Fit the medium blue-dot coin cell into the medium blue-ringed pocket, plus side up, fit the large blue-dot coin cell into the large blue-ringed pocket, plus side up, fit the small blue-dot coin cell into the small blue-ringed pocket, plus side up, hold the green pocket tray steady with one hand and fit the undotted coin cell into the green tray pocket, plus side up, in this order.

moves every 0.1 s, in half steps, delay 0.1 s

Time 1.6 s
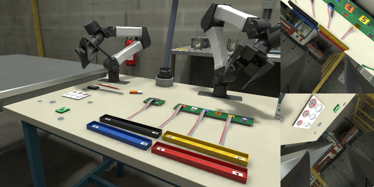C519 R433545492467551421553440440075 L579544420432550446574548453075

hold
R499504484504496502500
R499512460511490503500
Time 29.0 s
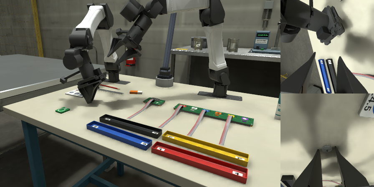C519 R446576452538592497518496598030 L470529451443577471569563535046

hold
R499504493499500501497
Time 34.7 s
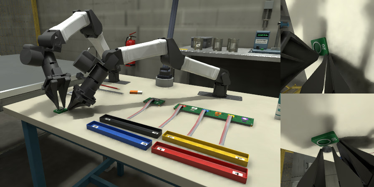C519 R425572425546578457574494567019 L429571429440575472567566534004

hold
hold
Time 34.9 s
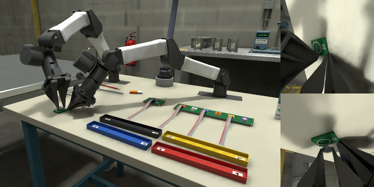C519 R425572425546578457574494567019 L428571429440575472567566534004

hold
R494504503500500500509
R487508506
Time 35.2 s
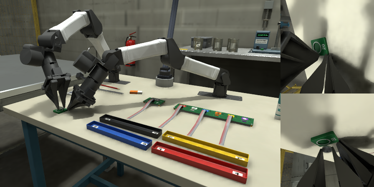C519 R425572425546578457574494567019 L428571429440575472567566534004

R487510509499500499500
R490510509
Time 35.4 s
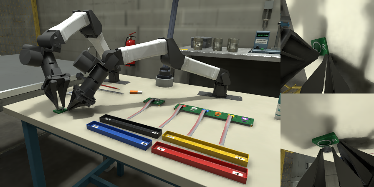C519 R424573425545578457574494567019 L428571429440575472567566534004

R493508507
R493504504
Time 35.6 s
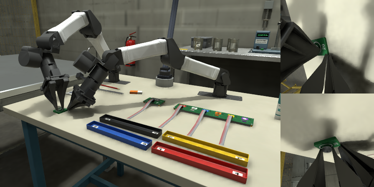C519 R423574426546577456574494567019 L428571429440575472567566534004

R493502507
R494502508
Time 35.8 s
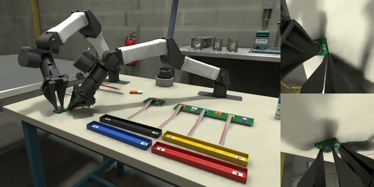C519 R423574427546577456574494567020 L428571429440575472567566534004

R494504508
hold
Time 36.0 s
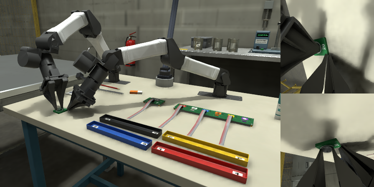C519 R422574427546577456574494567020 L428571429440575472567566534004

hold
R496504504503502503510
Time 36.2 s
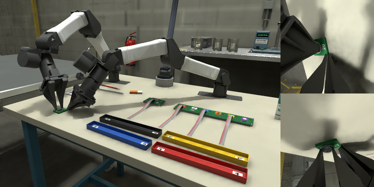C519 R422574427547576455574494567020 L428571429440575472567566534004

R496504504503502503506
R497504505
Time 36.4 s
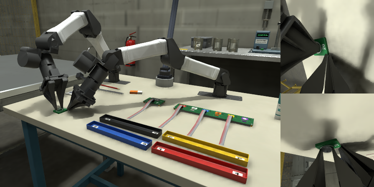C519 R422574427546576455574494567026 L428571429440575472567566534004

hold
hold
hold
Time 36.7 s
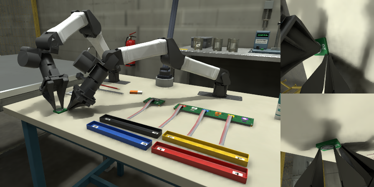C519 R422574427546576455574495567025 L428571429440575472567566534004

R494484508504500502507
R488462513
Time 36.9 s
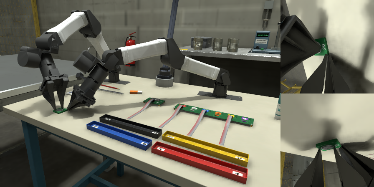C519 R422574427546576455574494567025 L428571429440575472567566534004

R477440526
R465430536
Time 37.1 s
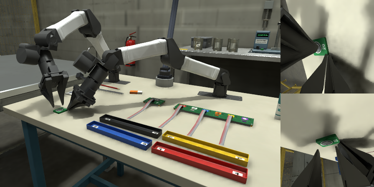C519 R421569428546577456574494567032 L428571429440575472567566534004

R459430542 L508504503
R459436542 L510494505
